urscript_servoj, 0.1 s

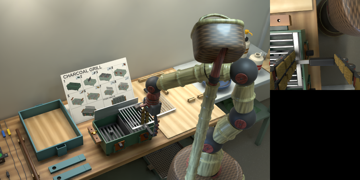R joints -27 -28 30 122 0 56 127, 311 143 1000, 0 0 -100, -98 19 0, 91. Torso joints 123. Base. Camera -554 1023 2216, 59 -52 -62, -63 -77 5
servoj([-0.4672, -0.4884, 0.5264, 2.1216, 0.0026, 0.9773, 2.2248])
rq_move(78)
set_torso([0.123])
set_base([0.000, 0.000, 0.0000])

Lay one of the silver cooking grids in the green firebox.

servoj([-0.4743, -0.4871, 0.5314, 2.1245, -0.0073, 0.9656, 2.2374])
rq_move(97)
set_base([0.000, 0.000, -0.0001])
